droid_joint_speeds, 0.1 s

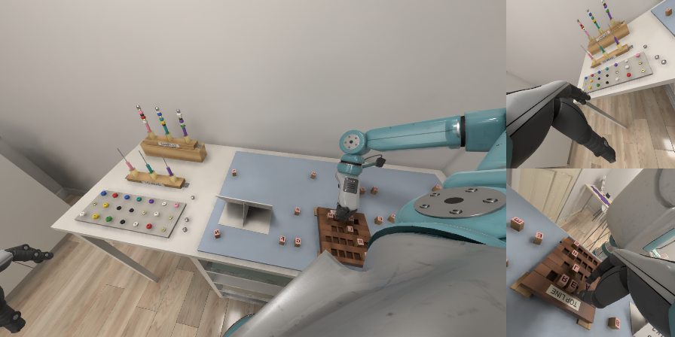R joints 46 99 -73 113 119 -76 -126, 203 -432 66, -1 -1 -100, -62 79 0, 6, tips 15 31 124, 16 59 125, 6 45 63. L joints -37 122 25 135 48 -42 80, 427 256 160, 0 0 -100, -98 20 0, 96, tips 15 12 123, 21 -106 124, 4 -106 125. Torso joints 333. Base. Head -35 45. Camera 126 -47 552, 58 -41 -71, -57 -82 0

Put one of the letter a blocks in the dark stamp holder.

[-0.05, -0.03, -0.06, -0.03, -0.03, 0.09, -0.05, 1.00, 0.000, 0.000, 0.000, 0.000, 0.000, 0.000, 0.000, 0.000, 0.000, 0.00, 0.00, 0.00, 0.01, 0.00, 0.00, 0.00, 0.00, 0.000, 0.000, 0.000, 0.000, 0.000, 0.000, 0.000, 0.000, 0.000, 0.000, 0.000, 0.000, 0.00, 0.00, 0.00]
